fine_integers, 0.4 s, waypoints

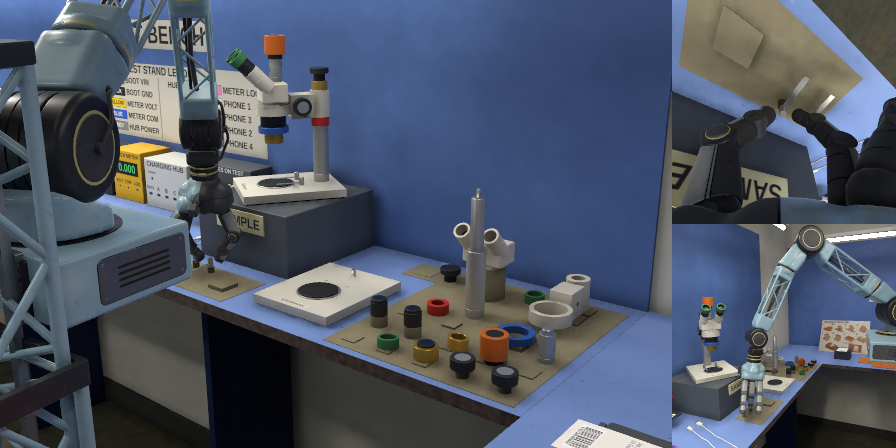R 652 329 46, 9 10 -99, -43 90 5, 21, tips 0 -24 176, 30 125 157, 0 21 178, -30 125 157. Base. Camera -526 -855 599, 78 56 -29, 58 -82 -2
65157,32858,4627,-6593,29557,1152,2116,0,-2358,17559,3034,12474,15683,0,2089,17789,-3034,12453,15701,0,0,0

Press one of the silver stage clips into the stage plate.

65210,32817,4186,-6585,29530,1151,2113,0,-2312,17546,3034,12465,15693,0,2127,17802,-3034,12445,15710,-1,0,0
